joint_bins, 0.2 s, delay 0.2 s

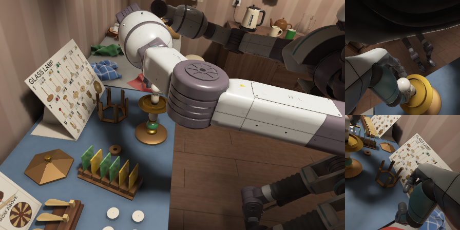R joints 82 63 -38 81 94 -76 -35, 774 -491 968, -4 3 -100, 71 70 0, 16, tips 24 33 134, 25 83 136, 9 54 93. L joints 121 0 -89 66 124 -106 -110, 659 -189 1012, 3 1 -100, 100 -2 3, 36, tips 21 -29 153, 34 -85 155, 8 -86 155. Torso joints 409. Base. Camera 618 588 1481, -4 -79 -61, -99 -6 14

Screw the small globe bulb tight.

128 128 128 128 128 128 128 34 128 128 128 128 128 128 128 128 128 128 147 128 150 130 173 193 96 128 131 128 128 124 128 128 125 128 128 128 128 128
